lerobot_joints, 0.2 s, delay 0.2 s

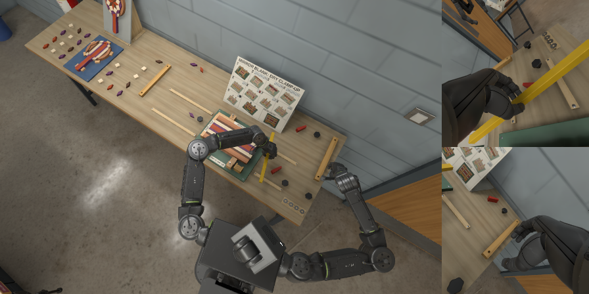R joints 80 68 -64 115 67 -81 45, 523 -291 230, -1 0 -100, 100 -1 -1, 41, tips 13 13 105, 20 66 105, 5 66 106, -8 33 56, -18 33 50. L joints 97 23 -106 78 123 -52 -44, 552 2 127, -1 4 -100, -6 100 4, 11, tips 13 -28 104, 20 -52 105, 5 -52 104, -9 -35 47, -18 -36 43. Torso joints 735. Base. Camera 23 65 1355, 37 14 -92, 34 -94 0
{"right_j1.pos": 79.6, "right_j2.pos": 67.7, "right_j3.pos": -63.6, "right_j4.pos": 114.7, "right_j5.pos": 67.2, "right_j6.pos": -80.7, "right_j7.pos": 45.1, "right_grip.pos": 50, "right_thumb_x.pos": 12.6, "right_thumb_y.pos": 12.8, "right_thumb_z.pos": 104.6, "right_index_x.pos": 19.8, "right_index_y.pos": 65.7, "right_index_z.pos": 104.9, "right_middle_x.pos": 5.2, "right_middle_y.pos": 66.2, "right_middle_z.pos": 105.6, "right_ring_x.pos": -8.4, "right_ring_y.pos": 33.3, "right_ring_z.pos": 55.8, "right_little_x.pos": -17.8, "right_little_y.pos": 32.9, "right_little_z.pos": 49.8, "left_j1.pos": 96.7, "left_j2.pos": 23.0, "left_j3.pos": -105.7, "left_j4.pos": 77.7, "left_j5.pos": 123.0, "left_j6.pos": -51.6, "left_j7.pos": -44.2, "left_grip.pos": 14, "left_thumb_x.pos": 12.7, "left_thumb_y.pos": -28.2, "left_thumb_z.pos": 103.6, "left_index_x.pos": 19.7, "left_index_y.pos": -51.7, "left_index_z.pos": 104.5, "left_middle_x.pos": 5.1, "left_middle_y.pos": -52.1, "left_middle_z.pos": 104.1, "left_ring_x.pos": -8.6, "left_ring_y.pos": -35.1, "left_ring_z.pos": 47.3, "left_little_x.pos": -18.1, "left_little_y.pos": -35.6, "left_little_z.pos": 42.8, "t1.pos": 735.5, "forward.pos": 0.0, "left.pos": 0.0, "turn_left.pos": 0.0}

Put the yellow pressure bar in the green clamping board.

{"right_j1.pos": 79.7, "right_j2.pos": 67.7, "right_j3.pos": -63.5, "right_j4.pos": 114.7, "right_j5.pos": 67.3, "right_j6.pos": -80.9, "right_j7.pos": 45.1, "right_grip.pos": 50, "right_thumb_x.pos": 12.7, "right_thumb_y.pos": 12.7, "right_thumb_z.pos": 104.8, "right_index_x.pos": 19.8, "right_index_y.pos": 65.7, "right_index_z.pos": 104.9, "right_middle_x.pos": 5.2, "right_middle_y.pos": 66.1, "right_middle_z.pos": 105.7, "right_ring_x.pos": -8.5, "right_ring_y.pos": 33.3, "right_ring_z.pos": 55.7, "right_little_x.pos": -17.6, "right_little_y.pos": 32.9, "right_little_z.pos": 49.8, "left_j1.pos": 108.4, "left_j2.pos": 20.2, "left_j3.pos": -119.3, "left_j4.pos": 86.0, "left_j5.pos": 113.7, "left_j6.pos": -44.8, "left_j7.pos": -15.1, "left_grip.pos": 0, "left_thumb_x.pos": 14.7, "left_thumb_y.pos": -44.6, "left_thumb_z.pos": 97.6, "left_index_x.pos": 18.3, "left_index_y.pos": -42.6, "left_index_z.pos": 101.5, "left_middle_x.pos": 4.3, "left_middle_y.pos": -45.3, "left_middle_z.pos": 101.0, "left_ring_x.pos": -8.8, "left_ring_y.pos": -35.2, "left_ring_z.pos": 47.1, "left_little_x.pos": -17.8, "left_little_y.pos": -35.6, "left_little_z.pos": 42.9, "t1.pos": 734.6, "forward.pos": 0.0, "left.pos": -0.1, "turn_left.pos": 0.0}
